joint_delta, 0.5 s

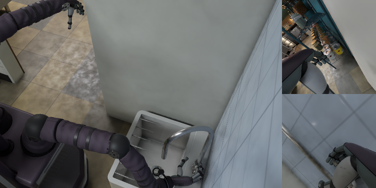R joints 81 62 -19 71 145 78 -73, 281 -860 476, 97 -21 -10, -19 -97 16, 54, tips 15 8 140, 21 77 141, 4 77 140, -13 79 136, -27 80 121. L joints -63 48 -49 70 0 49 26, 676 -40 846, 0 0 -100, -100 0 0, 114, tips 15 24 137, 21 -109 141, 4 -109 140, -13 -110 136, -28 -111 118. Torso joints 202. Camera -293 -803 1755, 55 22 -80, 36 -93 0

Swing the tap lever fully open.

R502533449427405569480499t500500500i500500500m500500500r500496499l500499500
